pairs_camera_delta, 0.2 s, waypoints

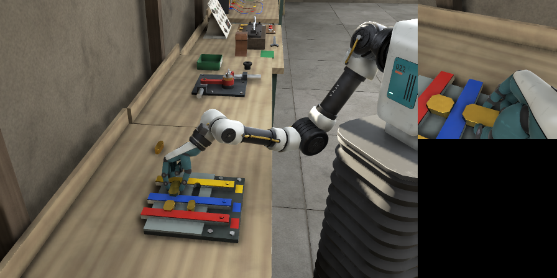R -101 140 1126, -7 100 -4, -99 -6 13, 12, tips 15 27 124, 15 65 126, 7 45 63, -10 43 56, -22 42 51. Base. Camera 723, -1 -87 -50

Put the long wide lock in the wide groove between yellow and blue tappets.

position x=+0 y=+2 z=+2 rotation rx=-2.3 ry=-0.2 rz=+0.4 grip=-12 thumb thumb_x=+2 thumb_y=+18 thumb_z=-5 index index_x=+3 index_y=-18 index_z=-6 middle middle_x=+0 middle_y=+0 middle_z=+1 ring ring_x=+0 ring_y=-1 ring_z=+0 little little_x=+1 little_y=+0 little_z=+0 | base forward=+0 left=+0 turn_left=+0.0
